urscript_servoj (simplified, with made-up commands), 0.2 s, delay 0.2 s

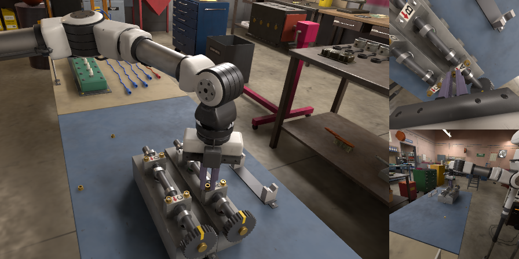R joints 8 97 96 74 82 87 50, 676 -437 128, 0 1 -100, 74 -67 0, 9. Torso joints 628. Base. Camera 357 -744 530, 56 64 -52, 77 -63 6
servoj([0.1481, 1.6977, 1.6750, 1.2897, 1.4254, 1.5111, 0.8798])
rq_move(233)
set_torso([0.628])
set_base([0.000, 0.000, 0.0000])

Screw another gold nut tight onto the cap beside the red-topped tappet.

servoj([0.1440, 1.6746, 1.6442, 1.2912, 1.4544, 1.5300, 1.7857])
rq_move(254)
